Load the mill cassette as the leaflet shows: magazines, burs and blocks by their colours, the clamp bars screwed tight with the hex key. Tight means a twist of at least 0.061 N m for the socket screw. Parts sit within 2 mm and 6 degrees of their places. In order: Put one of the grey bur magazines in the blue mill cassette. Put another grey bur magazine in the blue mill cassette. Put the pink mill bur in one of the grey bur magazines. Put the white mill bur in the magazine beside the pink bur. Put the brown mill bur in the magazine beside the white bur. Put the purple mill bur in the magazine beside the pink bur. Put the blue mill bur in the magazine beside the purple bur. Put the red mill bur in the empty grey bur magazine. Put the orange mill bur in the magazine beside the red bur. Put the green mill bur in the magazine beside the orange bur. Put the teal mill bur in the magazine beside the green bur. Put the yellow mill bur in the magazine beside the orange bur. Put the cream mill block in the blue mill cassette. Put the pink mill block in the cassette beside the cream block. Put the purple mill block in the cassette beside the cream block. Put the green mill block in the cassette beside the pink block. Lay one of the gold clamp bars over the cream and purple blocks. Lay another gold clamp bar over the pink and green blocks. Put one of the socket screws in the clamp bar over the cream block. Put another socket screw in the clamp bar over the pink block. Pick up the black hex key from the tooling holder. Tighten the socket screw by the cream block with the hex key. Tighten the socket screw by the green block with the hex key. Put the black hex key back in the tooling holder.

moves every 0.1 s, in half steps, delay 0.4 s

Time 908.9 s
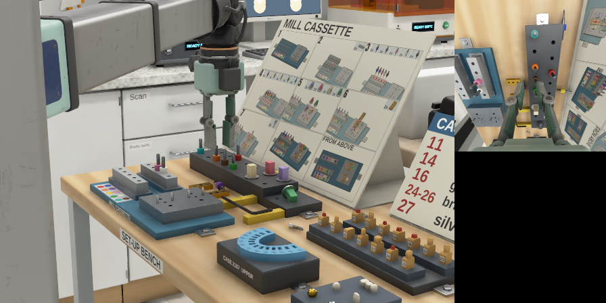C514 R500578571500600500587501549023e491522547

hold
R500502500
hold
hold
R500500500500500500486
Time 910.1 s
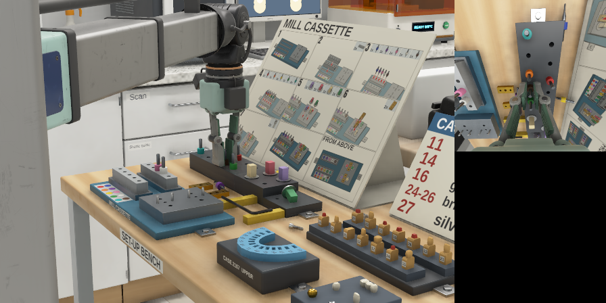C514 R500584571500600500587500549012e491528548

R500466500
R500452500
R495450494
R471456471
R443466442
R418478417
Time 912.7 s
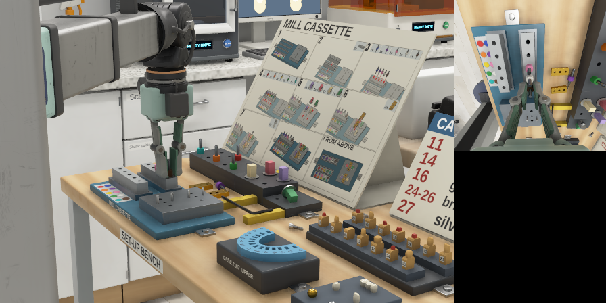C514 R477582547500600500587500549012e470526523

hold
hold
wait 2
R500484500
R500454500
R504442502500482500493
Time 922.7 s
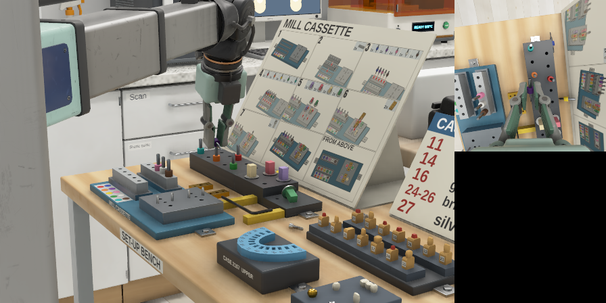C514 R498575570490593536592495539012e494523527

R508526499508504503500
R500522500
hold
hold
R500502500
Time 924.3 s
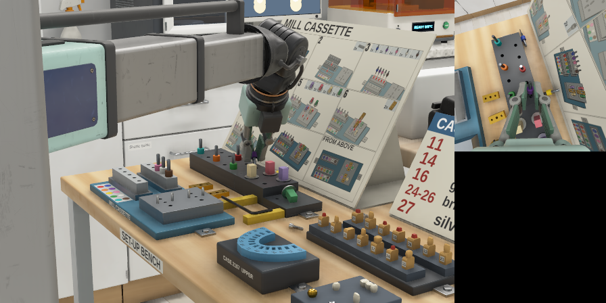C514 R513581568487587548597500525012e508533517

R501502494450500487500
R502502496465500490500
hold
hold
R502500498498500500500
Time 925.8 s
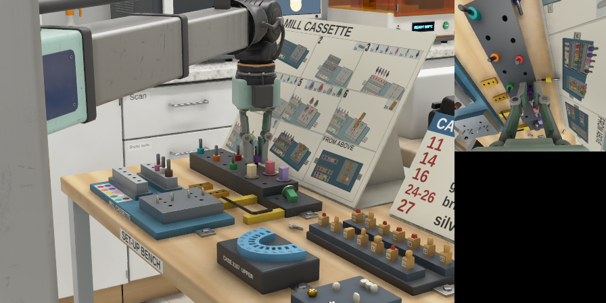C514 R513583567500600500597500525012e503527544

R500502500500500500511
hold
hold
R500500500
R500500498
R501500494
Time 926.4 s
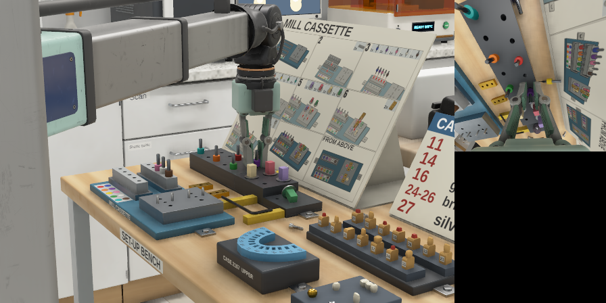C514 R513584567500600500597500525023e503528544

R501500494
hold
R500500498
hold
hold
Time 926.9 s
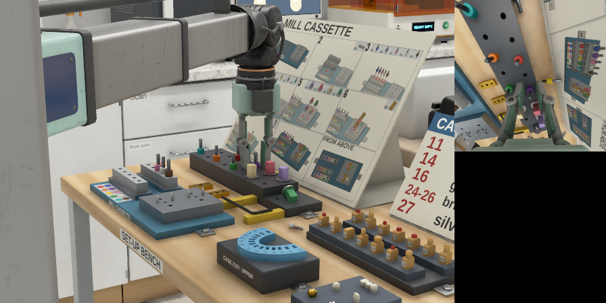C514 R513584566500600500597500525023e503528543

R500500500500500500485
hold
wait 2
R500490500
R500474500
R500458500
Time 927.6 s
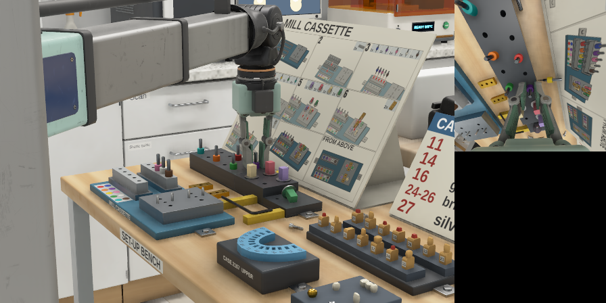C514 R513584566500600500597500525012e503528543

R500450500
R486444498500496500500
R459438495500488500500
R429440492500484500500
R406454488500482500500
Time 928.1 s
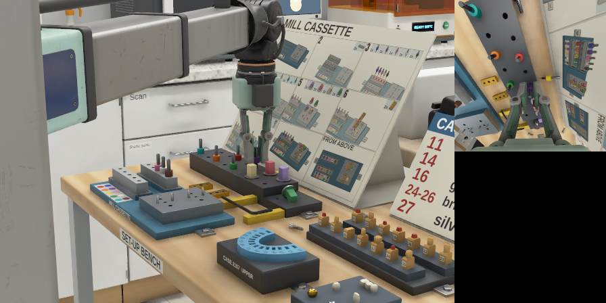C514 R513580566500600500597500525012e503523543

R392474488500484500500
R388488486500486500500
R384500487500486500500
R386510489500486500500
R392524490500484500500
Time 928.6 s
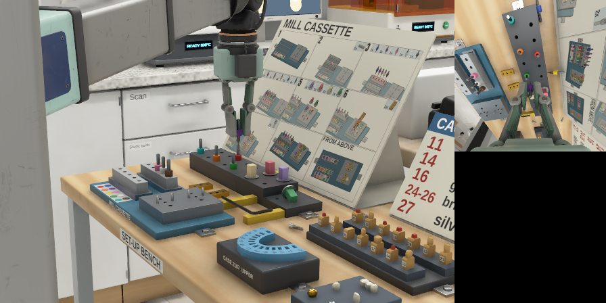C514 R501568564500600500594500534012e490513540

R400544491500482502500
R425548492500484502500
R457534495
R484516498
R498506498500498500500
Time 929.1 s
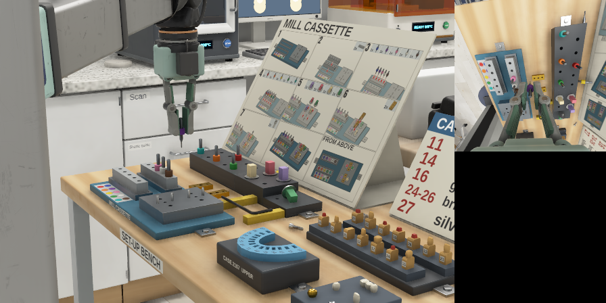C514 R479569561501600500590499543012e472514537

R500502500
hold
hold
R500504500
R500510500
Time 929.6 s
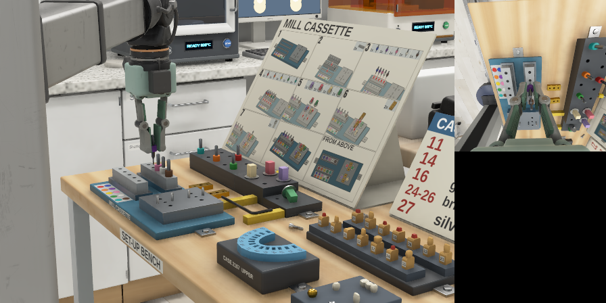C514 R470575560500600500587500550012e464520536

R500522500
R500532500
R500534500
R500530500
R500520500
hold
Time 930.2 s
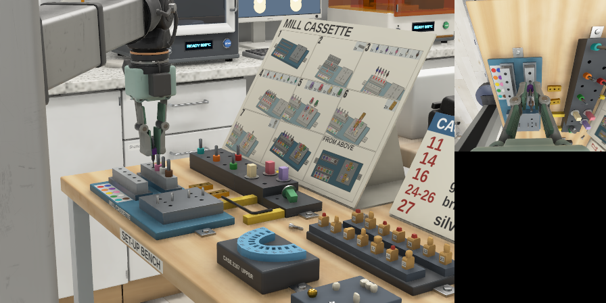C514 R470577560500600500587500550012e464521536

hold
R500502500498500500511
hold
hold
hold
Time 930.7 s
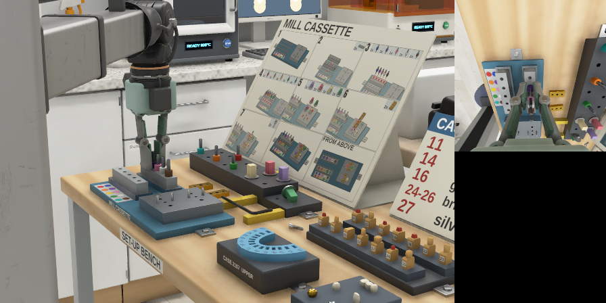C514 R470582560500600500587500550012e464526536

R500496500
R500482500
R500464500
R500450500
R505446506502500500489
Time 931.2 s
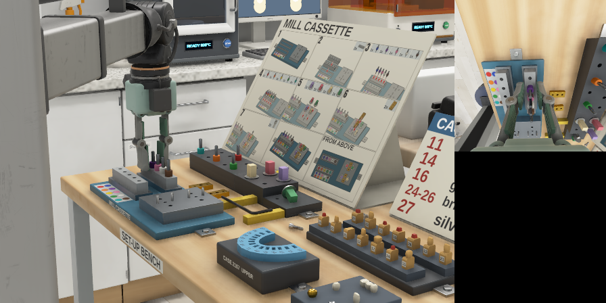C514 R470583560500600500587500550023e464526536

R522448534500502500500
R544454568500504500500
R563470600
R573486613
R573502617500502500500
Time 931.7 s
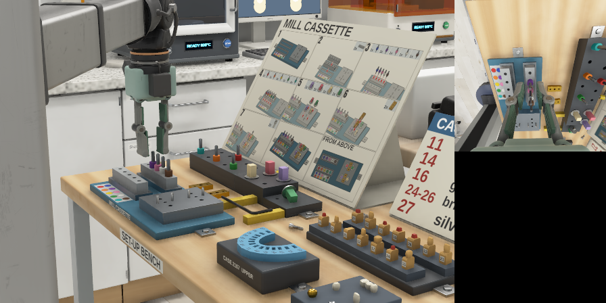C514 R470574561500600500587500550016e464518537

R573514617
R573528615500504500500
R571542609
R561568594502504500500
R547584575
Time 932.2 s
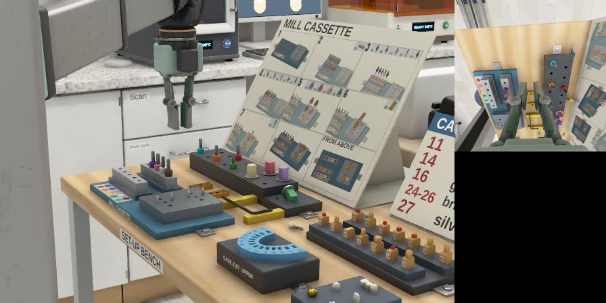C514 R483570582500600500588500548012e478515561

R529570545
R514542521
hold
R500504500
hold
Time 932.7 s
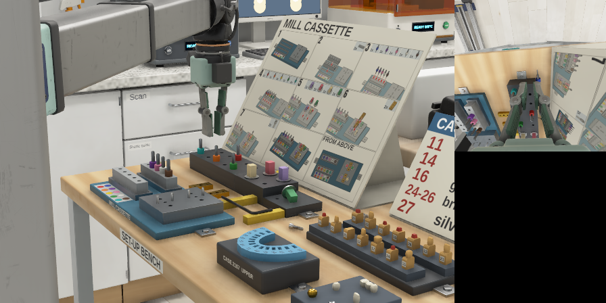C514 R496582603500600500589500546012e489527580

hold
hold
R500508500500488500500
R502516500500476500500
R502524500500478500500
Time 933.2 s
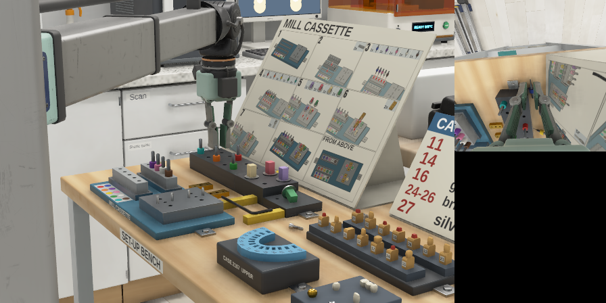C514 R497585604500600500589500546012e490529580

R502526500
R500524500
R500520500
R500512500
hold
hold
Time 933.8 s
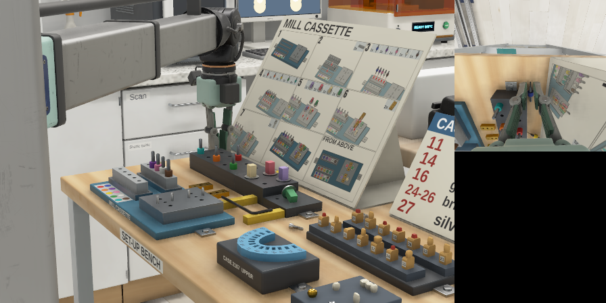C514 R497589604500600500583500555012e490533580

hold
R500500500500500500488
hold
hold
hold
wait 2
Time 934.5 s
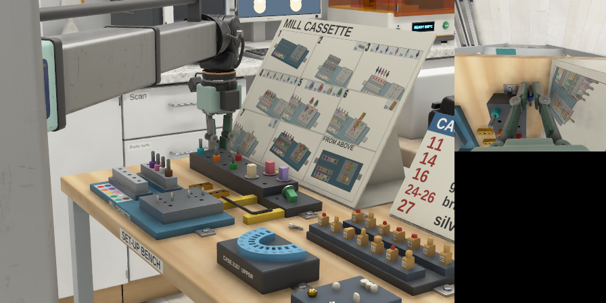C514 R497591604500600500583500555012e490534580

R500490500
R500472500
R500454500
R500444500
R489438493498500500500
R470434481498502498500
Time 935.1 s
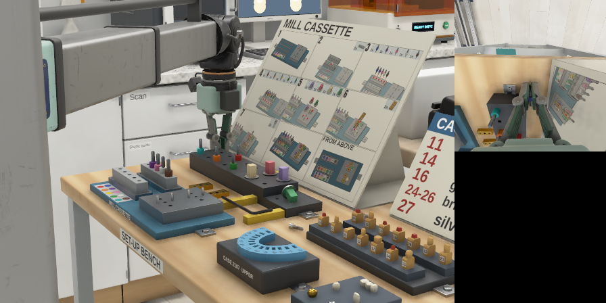C514 R497591604500600500583500555005e490533580

R446440466498506498500
R424462452498506498500
R416494447498506498500
R414524447496506498500
R426552454
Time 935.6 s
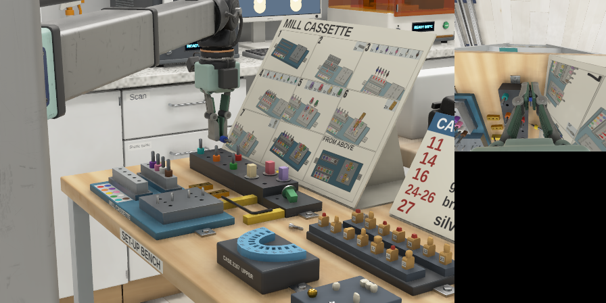C514 R495578603500600500584500555005e486521578

R444576466498504498500
R465580478498504500500
R483566490
R491542495
hold
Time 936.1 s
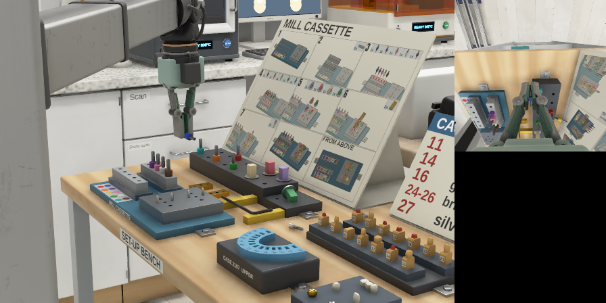C514 R479579593502600498586500551005e472523570

R500506500
hold
hold
R500500500
R500500500500500500510
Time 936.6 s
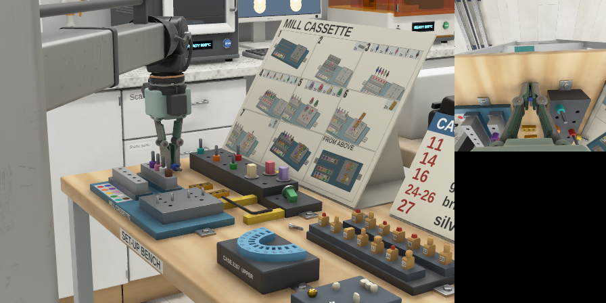C514 R475591590502600497587500550005e468534567

R500500500500500500506
hold
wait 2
R500490500
R502480496500500500511
R510468479504500502500
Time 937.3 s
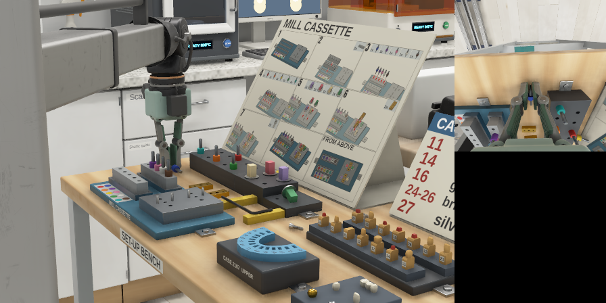C514 R475591590502600497587500550012e468534567

R520464464506500503500
R520474466
R512490481
hold
hold
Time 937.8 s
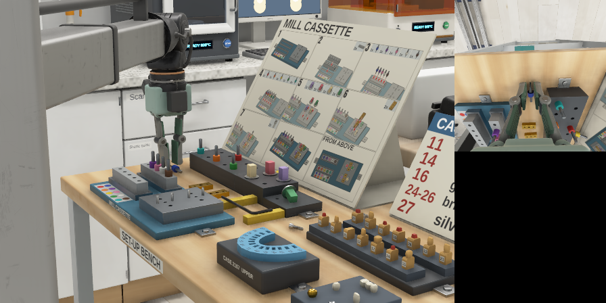C514 R476588588501600498587500550023e470530563

hold
R500508500500498500500
R500516500
R500524500
R500526500500498500500
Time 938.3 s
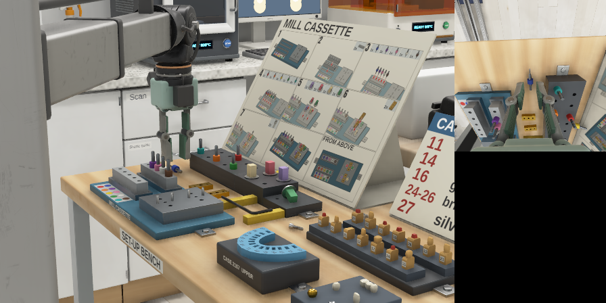C514 R478585585500600500587500550023e471529560

R500524500
R500520500
hold
R500506500
hold
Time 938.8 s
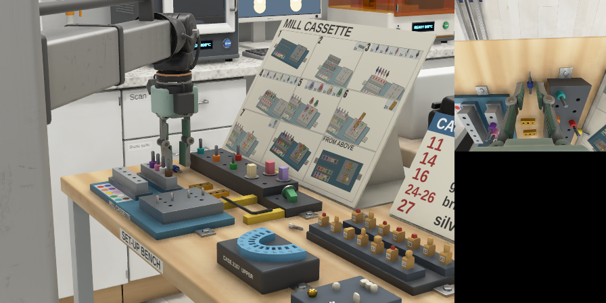C514 R478590585500600500586500551023e471533560

hold
R502500500500500500486
hold
hold
R500500500
R500496500
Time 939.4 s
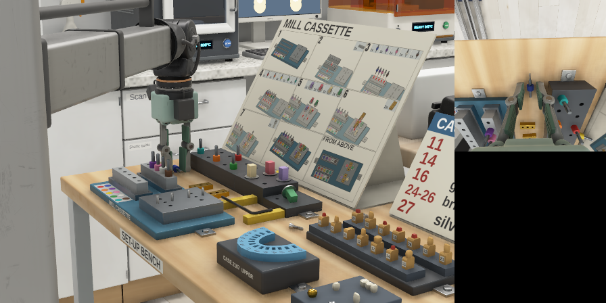C514 R478592585500600500586500551023e471534560

R498478500
R502454500498500498500
R516420502482492484500
R539400506462486468500
R574408514444478452500
R601434521431474445500
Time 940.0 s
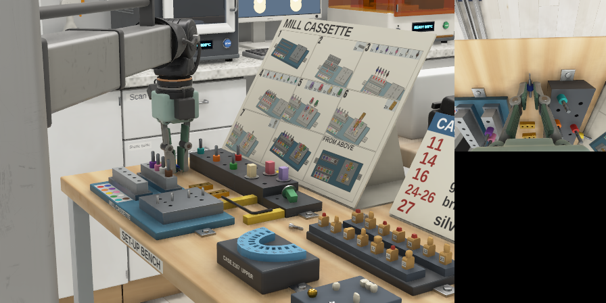C514 R478590585500600500586500551012e471531561

R609484522423474442500
R595526522422476446500
R562546513441484460500
R531540507
R510528501
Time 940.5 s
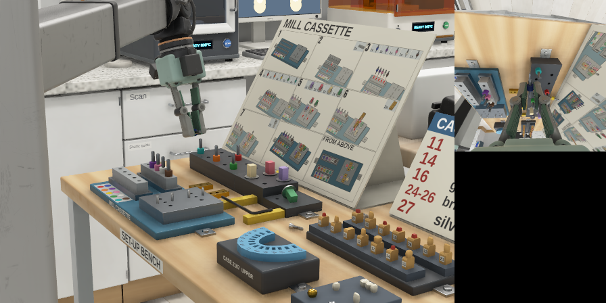C514 R491573587529591471578495563012e469524582

R502522500
R500516502
hold
hold
hold
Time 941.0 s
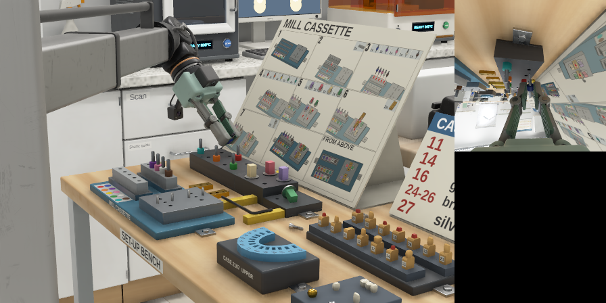C514 R501580589550570449571500570012e468540594

R498498500513500513500
R496496502525500525500
R496494502536500534500
R494496505538500536500
R494500505540500538500
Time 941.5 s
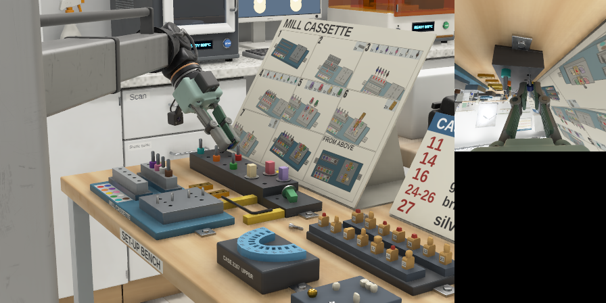C514 R501582589549571450571500570012e468540593

R495498507538500538500
R497500506538500538500
R496502504538500538500
R494502505540500538500
R496502504538500536500
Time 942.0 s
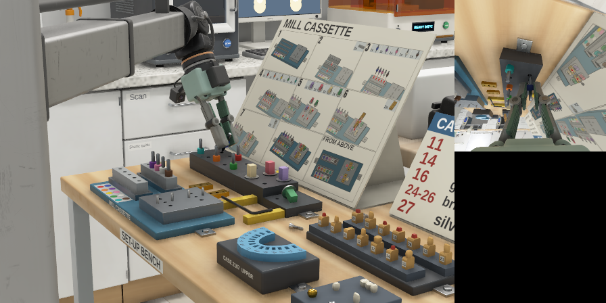C514 R500581590527592472571500570012e478529582

R496500504527500525500
hold
R498500502
hold
hold
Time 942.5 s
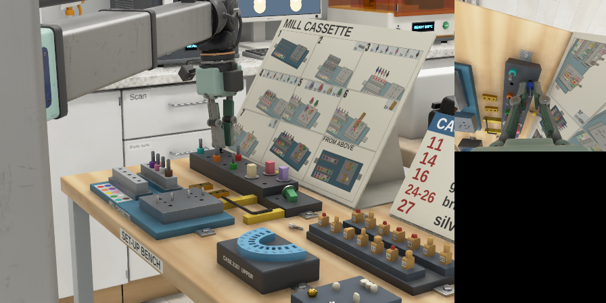C514 R499581591504600496571500570012e488525571

R504502496
R505506493
R505514493
R504518496
hold
R502508498
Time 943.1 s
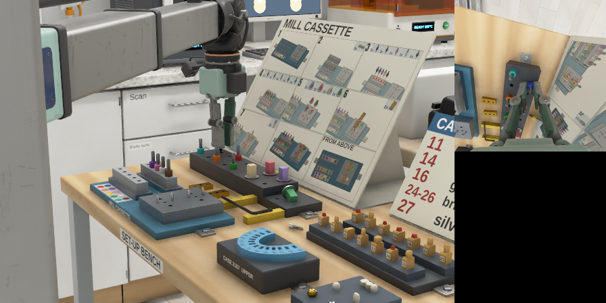C514 R499581591500600500571500570012e491525567

hold
R502502498500500500500
hold
hold
R502500500500500500511
